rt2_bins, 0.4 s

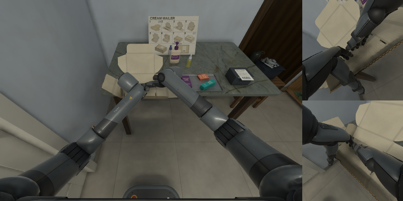R 616 26 784, -42 39 -82, 87 43 -24, 28, tips 58 103 74, 33 143 97, 6 153 101, -22 144 97. L 636 104 779, -1 7 -100, -100 -2 1, 96, tips 17 13 122, 29 -106 123, 6 -107 124, -18 -107 121. Base. Head 0 50. Camera 123 0 1334, 65 0 -76, 0 -100 0

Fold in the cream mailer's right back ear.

0 128 128 128 128 128 128 181 128 128 128 128 128 128 128 128 128 128 128 128 137 128 116 128 128 128 0 127 128 128 128 128 128 128 128 128 128 128 128 128 128 128 128 128
